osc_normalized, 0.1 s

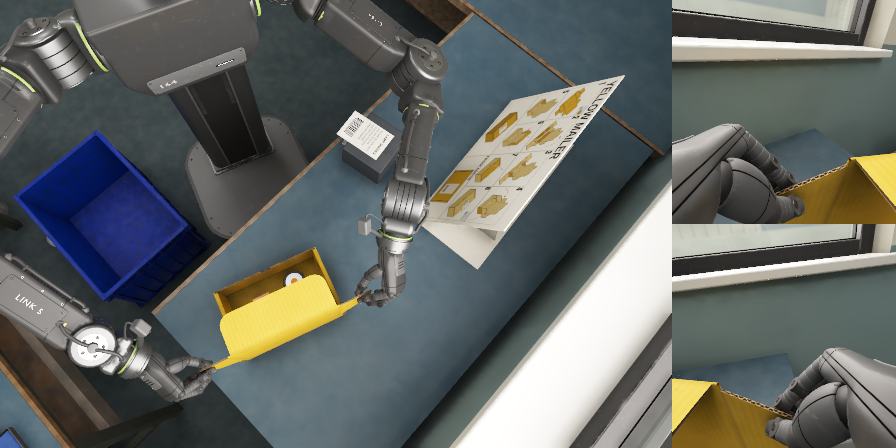R 649 -194 193, 7 71 -70, 99 -10 0, 0, tips 12 31 104, 16 41 105, 3 43 105, -10 45 102, -23 40 92. L 645 115 193, 9 -71 -70, -99 -11 -1, 1, tips 13 -30 105, 18 -42 106, 4 -43 106, -11 -45 103, -23 -44 92. Base. Camera 704 26 1045, -24 11 -96, 41 91 1

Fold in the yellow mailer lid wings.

[0.000, 0.000, 0.000, 0.000, 0.000, 0.000, 1.00, 0.000, 0.000, 0.000, 0.000, 0.000, 0.000, 0.000, 0.000, 0.000, 0.000, 0.000, 0.000, 0.000, 0.000, 0.000, -0.004, 0.000, 0.002, 0.000, 0.001, 0.014, 1.00, 0.006, -0.065, -0.023, -0.006, 0.031, -0.012, 0.000, 0.017, -0.016, 0.000, 0.000, 0.000, 0.000, 0.000, 0.000, 0.000, 0.000, 0.000]
